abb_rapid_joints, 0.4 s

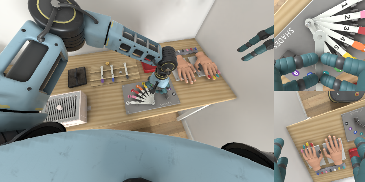R joints 3 132 11 108 -46 88 110, 384 -353 1163, 0 0 -100, 0 100 0, 112, tips 19 -66 131, 19 66 131, -19 66 131, -19 -66 131. L joints 103 -1 -116 92 -76 65 154, 385 -70 890, 0 1 -100, 39 92 1, 2, tips 19 9 109, 19 -9 109, -19 -9 109, -19 9 109. Torso joints 697. Base. Head 6 63. Camera 116 4 1377, 45 5 -89, 11 -99 0
T_ROB_R: MoveAbsJ [2.7,132.0,10.7,107.7,-46.1,88.4,110.1], vmax, fine, tool0;
T_ROB_R: g_MoveTo 111.7;
T_ROB_R: Set_thumb [18.6,-65.8,131.2];
T_ROB_R: Set_index [18.6,65.7,131.2];
T_ROB_R: Set_middle [-18.6,65.7,131.2];
T_ROB_R: Set_ring [-18.6,-65.7,131.2];
T_ROB_L: MoveAbsJ [103.4,-1.2,-115.8,91.9,-76.4,64.6,154.2], vmax, fine, tool0;
T_ROB_L: g_MoveTo 2.3;
T_ROB_L: Set_thumb [18.5,9.3,108.6];
T_ROB_L: Set_index [18.6,-9.2,108.7];
T_ROB_L: Set_middle [-18.6,-9.2,109.0];
T_ROB_L: Set_ring [-18.6,9.3,109.0];
Set_torso [697.4];
Set_base [0.0,0.0,0.0];
Set_head [6.1,62.9];

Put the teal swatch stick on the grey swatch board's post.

T_ROB_L: MoveAbsJ [102.9,-4.2,-116.9,92.0,-76.3,62.4,171.9], vmax, fine, tool0;
T_ROB_L: g_MoveTo 0.0;
T_ROB_L: Set_thumb [18.5,7.9,107.4];
T_ROB_L: Set_index [18.6,-5.5,106.5];
T_ROB_L: Set_middle [-18.6,-5.4,106.5];
T_ROB_L: Set_ring [-18.6,5.1,106.5];
